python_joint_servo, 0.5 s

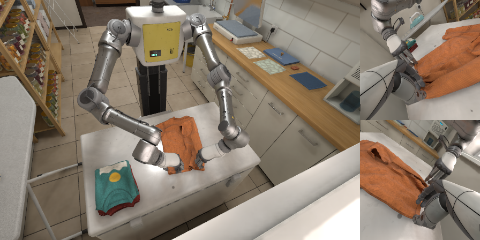R joints 52 41 -47 78 90 -63 -45, 713 -176 52, 1 3 -100, 22 98 3, 28, tips 15 28 134, 25 73 135, 7 73 135, -11 74 131. L joints 71 9 -42 33 89 -77 -75, 747 -16 59, 0 -3 -100, 18 98 -3, 10, tips 16 -38 134, 25 -63 135, 7 -64 136, -11 -64 131. Torso joints 786. Base. Camera 1050 -355 829, -58 33 -74, 42 91 9
right.servo_j([0.906, 0.712, -0.824, 1.357, 1.573, -1.104, -0.794])
right.gripper.move(0.028)
right.move_thumb(0.015, 0.028, 0.134)
right.move_index(0.025, 0.073, 0.135)
right.move_middle(0.007, 0.073, 0.135)
right.move_ring(-0.011, 0.074, 0.131)
left.servo_j([1.237, 0.157, -0.730, 0.576, 1.554, -1.341, -1.317])
left.gripper.move(0.010)
left.move_thumb(0.016, -0.038, 0.134)
left.move_index(0.025, -0.063, 0.135)
left.move_middle(0.007, -0.064, 0.136)
left.move_ring(-0.011, -0.064, 0.131)
torso.move(0.786)
base.move(0.000, 0.000, 0.000)

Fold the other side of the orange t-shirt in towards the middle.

right.servo_j([0.894, 0.683, -0.832, 1.316, 1.564, -1.086, -0.825])
right.gripper.move(0.029)
right.move_index(0.025, 0.073, 0.136)
right.move_ring(-0.011, 0.075, 0.132)
left.servo_j([1.023, 0.276, -0.741, 1.031, 1.338, -1.156, -0.802])
left.move_thumb(0.017, -0.037, 0.134)
left.move_middle(0.006, -0.064, 0.135)
